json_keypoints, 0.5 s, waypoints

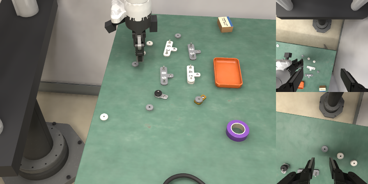R 553 -182 67, 1 0 -100, 0 100 0, 37. L 460 1 323, 0 0 -100, 0 100 0, 85. Camera 543 -953 730, 0 67 -74, 100 -3 -3
{"right": {"points": [551.8, -182.7, 187.2, 552.6, -210.6, 67.1, 552.7, -154.0, 67.3]}, "left": {"points": [459.9, 0.7, 443.1, 459.8, 53.2, 323.0, 459.9, -52.2, 323.1]}}

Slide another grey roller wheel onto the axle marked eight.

{"right": {"points": [535.5, -172.7, 179.1, 535.7, -201.0, 59.1, 535.8, -144.4, 59.1]}, "left": {"points": [459.7, 0.6, 443.1, 459.7, 53.1, 323.1, 459.8, -52.3, 323.2]}}
